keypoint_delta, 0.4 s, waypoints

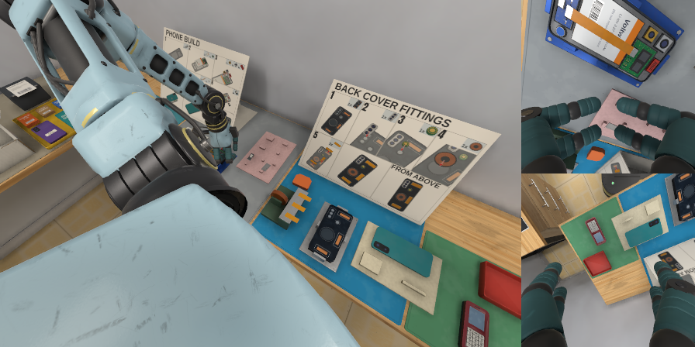R 505 292 49, 0 100 0, -53 0 85, 112, tips 19 -66 131, 19 66 131, -19 66 131, -19 -66 131. L -102 551 456, 15 99 -2, 10 0 99, 15, tips 18 16 107, 19 -15 107, -19 -15 107, -19 15 107. Base. Head 58 55. Camera 623, 0 82 57, 100 0 0

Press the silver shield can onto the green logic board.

R500500500 L572501497484499525526499524t500501502i500498502m500498502r500502502 B500500500
